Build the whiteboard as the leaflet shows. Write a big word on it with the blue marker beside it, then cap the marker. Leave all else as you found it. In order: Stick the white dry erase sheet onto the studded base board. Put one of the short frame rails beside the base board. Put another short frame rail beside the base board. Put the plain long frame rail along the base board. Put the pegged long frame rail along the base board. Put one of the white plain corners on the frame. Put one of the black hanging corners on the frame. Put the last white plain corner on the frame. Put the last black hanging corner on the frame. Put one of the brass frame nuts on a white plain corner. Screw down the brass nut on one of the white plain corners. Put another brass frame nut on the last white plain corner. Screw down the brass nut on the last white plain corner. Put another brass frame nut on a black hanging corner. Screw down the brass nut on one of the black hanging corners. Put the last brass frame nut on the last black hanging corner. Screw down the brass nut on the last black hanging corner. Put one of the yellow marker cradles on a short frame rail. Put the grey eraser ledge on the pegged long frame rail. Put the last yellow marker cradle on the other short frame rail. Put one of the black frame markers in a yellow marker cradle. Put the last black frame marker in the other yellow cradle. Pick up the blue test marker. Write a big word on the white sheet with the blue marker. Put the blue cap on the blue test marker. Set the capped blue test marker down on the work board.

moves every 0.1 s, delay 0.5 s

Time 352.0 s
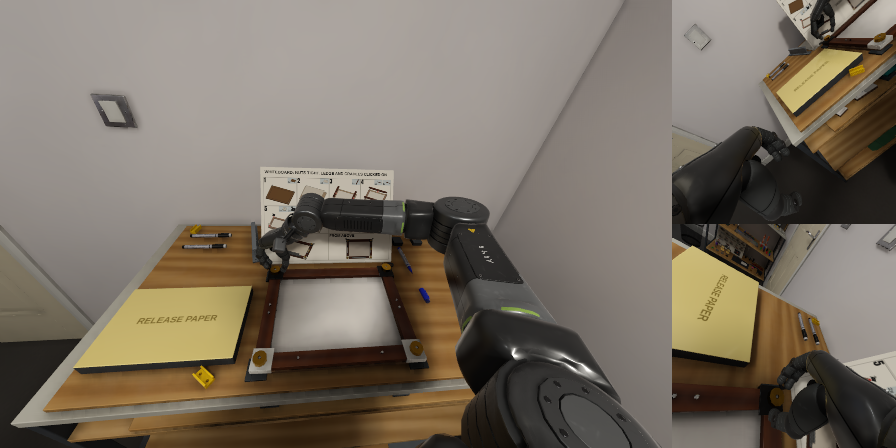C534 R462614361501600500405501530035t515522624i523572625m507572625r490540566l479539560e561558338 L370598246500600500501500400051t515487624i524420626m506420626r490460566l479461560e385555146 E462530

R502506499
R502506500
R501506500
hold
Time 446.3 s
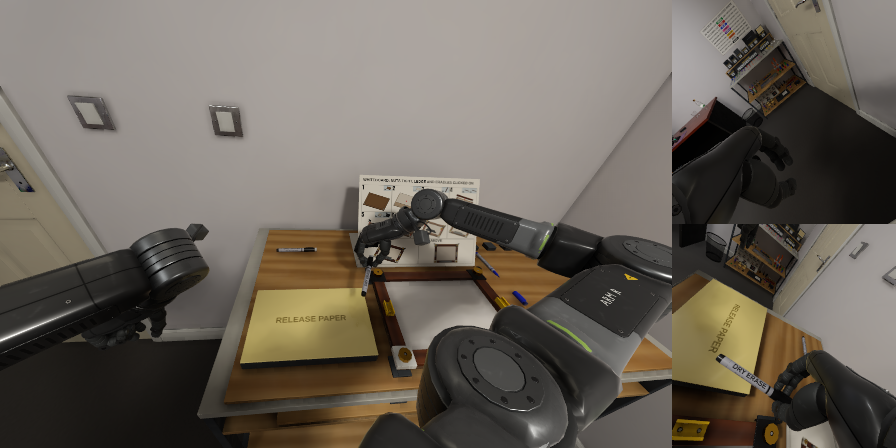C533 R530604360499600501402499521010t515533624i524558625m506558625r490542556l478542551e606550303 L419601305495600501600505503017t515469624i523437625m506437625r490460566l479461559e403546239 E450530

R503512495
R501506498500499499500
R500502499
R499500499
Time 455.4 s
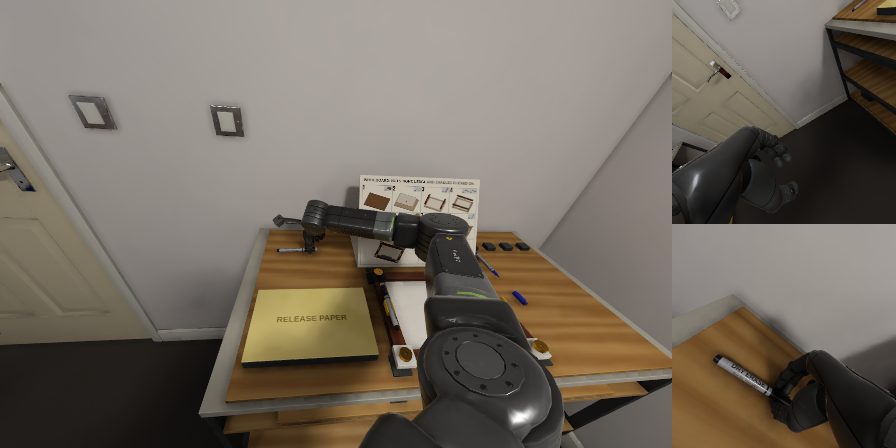C533 R484626400500600500490500599016t515532625i524563626m507562625r490540566l478539559e559567344 L341599225500600500521500402026t515474624i523433625m506433625r490460566l479461559e391551140 E450530

Rt501510497i499494498m499495498r500500497
Rm500495498r500500497l501500498
hold
Rt501509498r500500497l500500498
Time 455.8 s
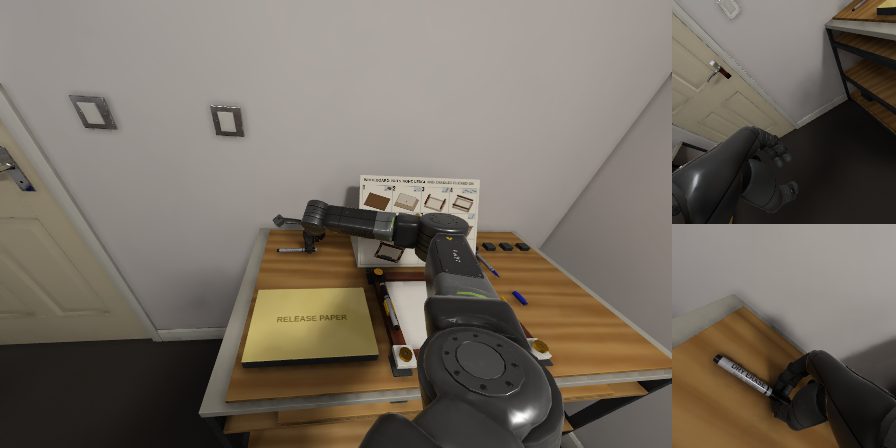C533 R484626400500600500489500599013t515533625i524560626m507561626r490540565l479539559e559567344 L341599225500600500521500402026t515474624i523433625m506433625r490460566l479461559e391551140 E450530

hold
Ri499495499r500501497l500500498
hold
R501499499l500501498
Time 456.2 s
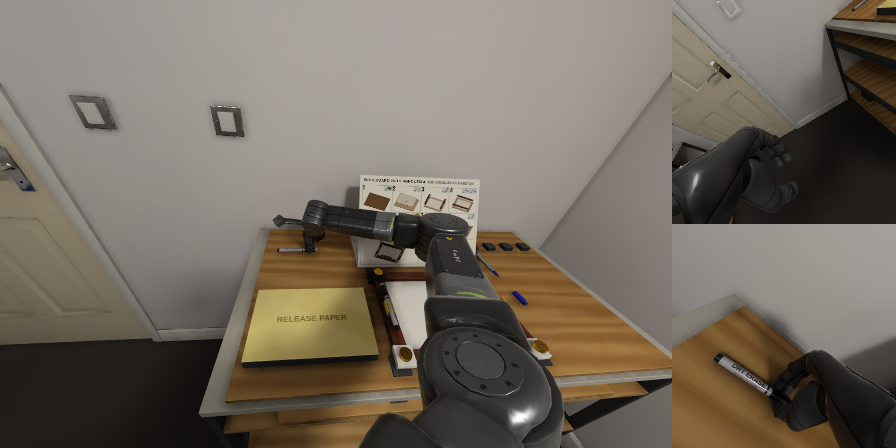C533 R484626400500600500489500599012t515533624i524560625m506560625r490540561l479539556e559567344 L341599225500600500521500402026t515474624i523433625m506433625r490460566l479461559e391551141 E450530

R501496499r499501498
R500488499
R498478497
R494470491t501509497r500502499l500501499
R490464483
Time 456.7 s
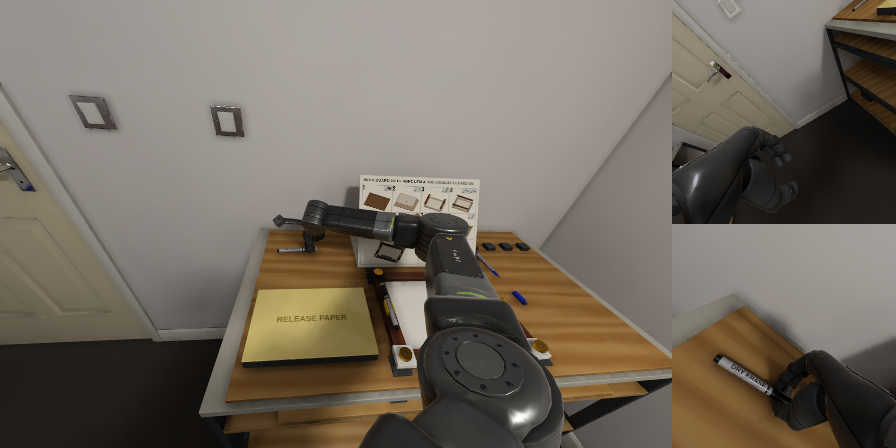C533 R484626400500600500489500599010t515534624i524559625m506559625r491540558l479539553e559567344 L341599225500600500521500402026t515474624i523433625m506433625r490460566l479461559e391551141 E450530

R485463476
R479466469
R475475464e485495505
R472484459e479497506
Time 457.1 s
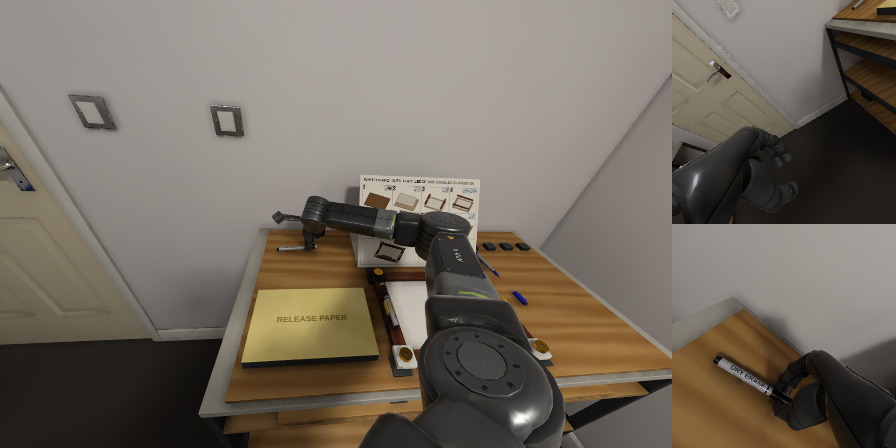C533 R483620399500600500490500599010t515534624i524559626m506559625r490541557l478540552e559566344 L341599225500600500521500402026t515474624i523433625m506433625r490460566l479461559e391551140 E450530

R472493457e475500506
R472498458
R477499465
R484499475
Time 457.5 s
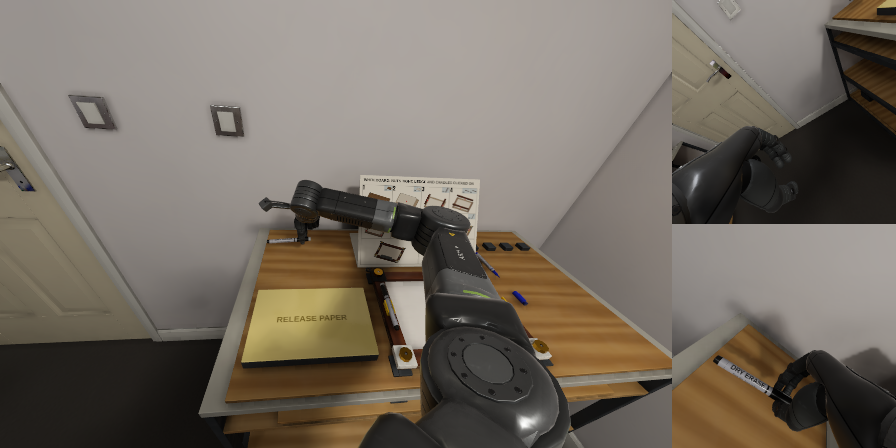C533 R476606388500600500489500599010t515534624i524559626m506559625r490543556l478541551e555563346 L341599225500600500521500402026t515474624i523433625m506433625r490460566l479461559e391551140 E450530

R491499484
hold
hold
R501499500
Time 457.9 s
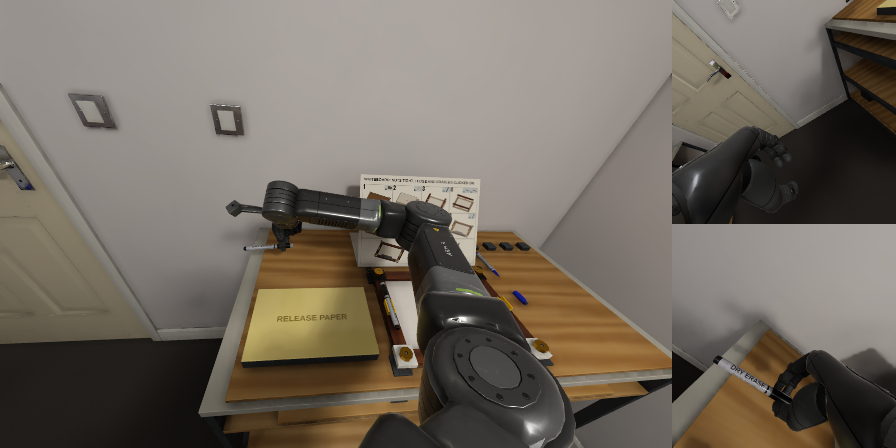C533 R464603371500600500489500599010t515534624i524559626m506559625r490543556l478541551e545564348 L341599225501600500521500402026t515474624i523433625m506433625r490460566l479461559e392551140 E450530

hold
B499499500
B495494493
B487485480
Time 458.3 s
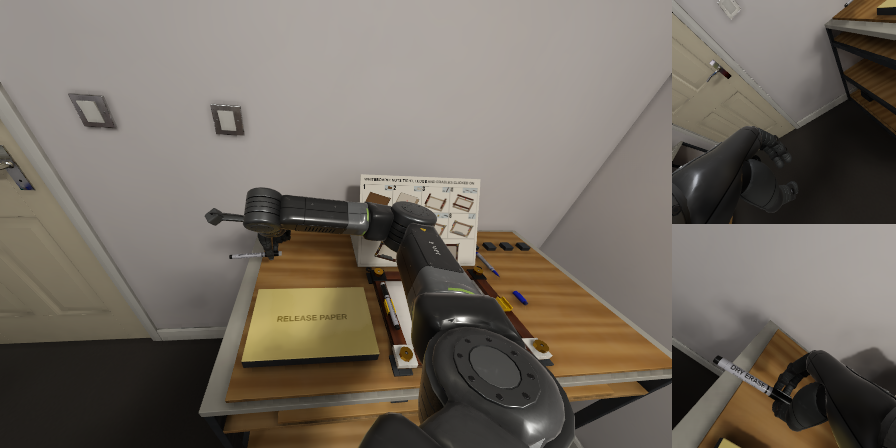C533 R461603365500600500489500599010t515534624i524559626m506559625r490543556l478541551e542564348 L341599225500600500521500402026t515474624i523433625m506433625r490460566l479461559e392551140 E450530

R504499501500500501500 B477475466
B469466454
B463460447
Rt500509498m500497499 B460457443
B460457442
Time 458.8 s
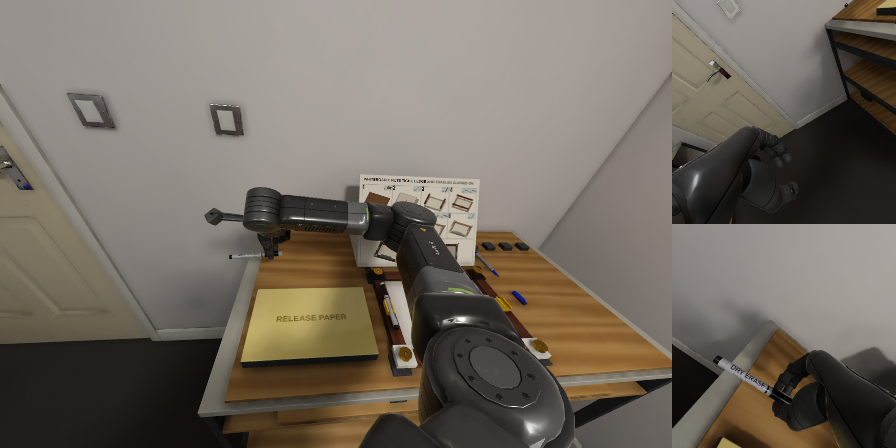C533 R461603365501600500489500599010t515534624i524559626m506559625r490543556l478541551e543564348 L341599225501600500521500402026t515474624i523433625m506433625r490460566l479461559e393551140 E450530

B463460445
B468466453
B475473464
B485483477
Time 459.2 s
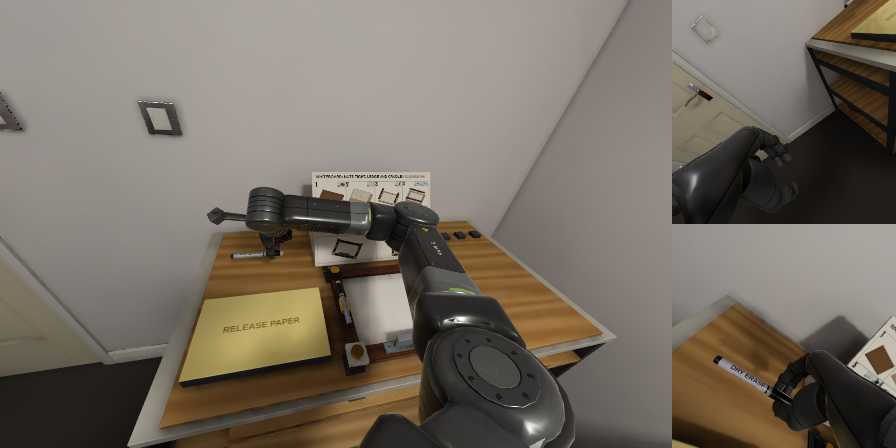C534 R461603365500600500490500599010t515534624i524559626m506559625r490543556l478541551e549564347 L342598225500600500521500402026t515474624i523433625m506433625r490460566l479461559e393551142 E450530

R497499498 B495492490
B498491491
B497480480
B494466466
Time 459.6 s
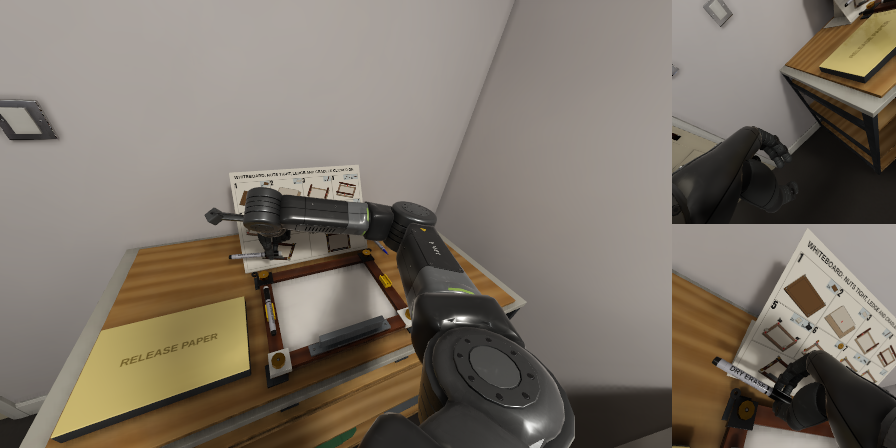C534 R460603365500600500489500599010t514534624i524559626m506560625r490543556l478541551e541564348 L341598225500600499521499402026t515474624i523433625m506433625r490460566l479461559e390551140 E450530

B491454455
B488446447
L504497501500500501500 B487442443
B487443443
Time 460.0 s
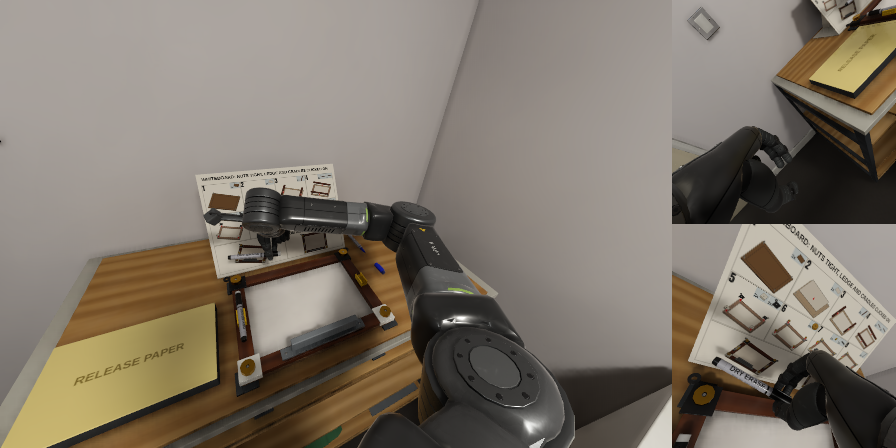C533 R461603366500600500489500599010t514534624i524559626m506560625r490543556l478541551e546565350 L341600225501600500522500402026t515474624i523433625m506433625r490460566l479461559e393551144 E450530

B488447447
L499500497 B490455454
B493465464
B496477476
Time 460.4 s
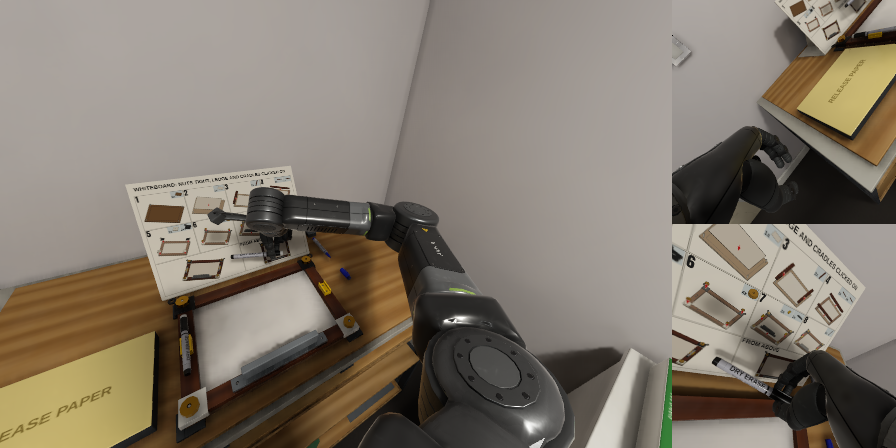C533 R462604366500600500490500599010t514534624i524559626m507560625r490543556l478541551e544564348 L342598225500600500521500402026t515474624i523433625m506432625r490460566l479461559e392551140 E450530

B498490490
hold
hold
hold
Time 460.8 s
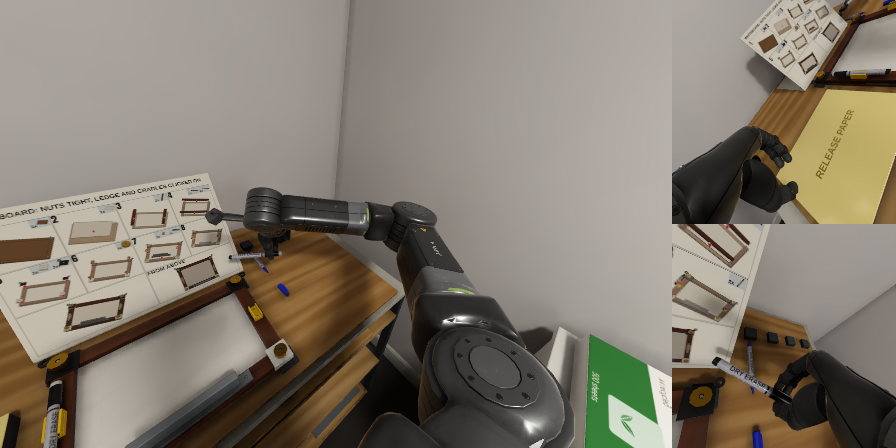C534 R460604365500600500489500599010t514534624i524559626m507560625r490543556l478541551e544564348 L341598224500600500521500402026t515474624i523433625m506432625r490460566l479461559e391551141 E450530

hold
hold
hold
hold
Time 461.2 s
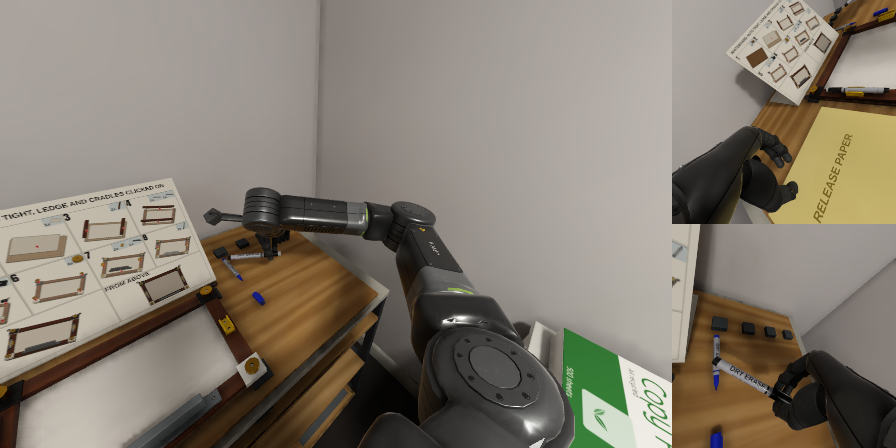C533 R460603365500600500489500599010t514534624i524559626m507560625r490543556l478541551e541564348 L341599224500600500521500402026t515474624i523433625m506432625r490460566l479461559e391551140 E450530

hold
E508500
E531500
E564500
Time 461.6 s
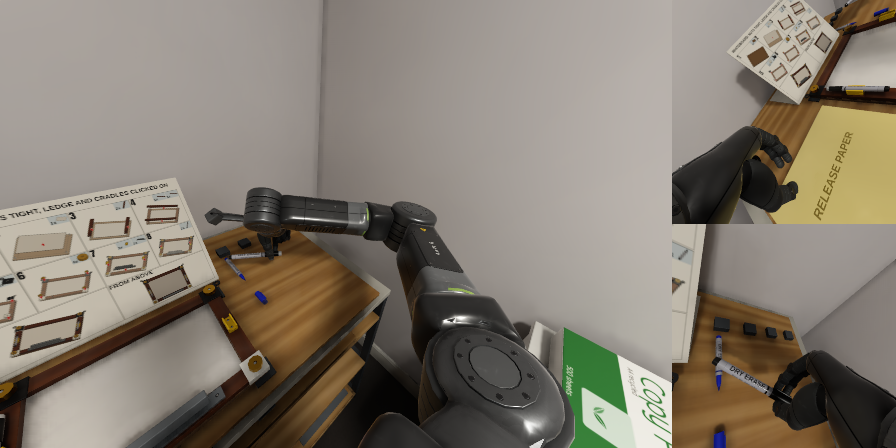C533 R461604365500600500489500599010t514534624i524559626m506560625r490543556l478541551e542564348 L341599225500600500521500402026t515474624i523433625m506432625r490460566l479461559e391551140 E450530

E596500
E615500
E617500
E602500
